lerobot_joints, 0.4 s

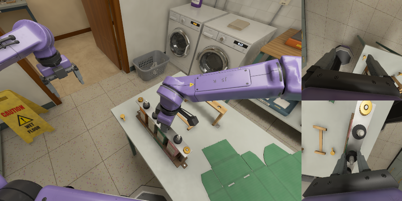R joints 127 17 58 114 98 73 169, 391 -18 160, 0 0 -100, -94 34 0, 32. L joints 142 73 48 103 -36 -117 -63, 464 401 257, 0 1 -100, 79 -61 -1, 94. Torso joints 800. Base. Camera 125 10 650, 62 8 -78, 13 -99 0
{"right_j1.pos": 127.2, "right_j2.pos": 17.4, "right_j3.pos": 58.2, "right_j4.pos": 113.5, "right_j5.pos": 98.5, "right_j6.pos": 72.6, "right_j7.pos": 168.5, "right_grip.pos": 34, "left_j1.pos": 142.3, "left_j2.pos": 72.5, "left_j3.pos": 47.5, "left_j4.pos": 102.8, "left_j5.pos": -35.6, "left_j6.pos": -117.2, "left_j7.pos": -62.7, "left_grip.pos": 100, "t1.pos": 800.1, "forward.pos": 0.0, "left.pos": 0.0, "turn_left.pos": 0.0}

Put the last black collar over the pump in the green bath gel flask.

{"right_j1.pos": 126.9, "right_j2.pos": 17.3, "right_j3.pos": 58.3, "right_j4.pos": 113.3, "right_j5.pos": 98.3, "right_j6.pos": 72.7, "right_j7.pos": 164.8, "right_grip.pos": 50, "left_j1.pos": 142.3, "left_j2.pos": 72.6, "left_j3.pos": 47.5, "left_j4.pos": 102.8, "left_j5.pos": -35.6, "left_j6.pos": -117.3, "left_j7.pos": -62.6, "left_grip.pos": 100, "t1.pos": 800.1, "forward.pos": -0.1, "left.pos": 0.0, "turn_left.pos": 0.0}
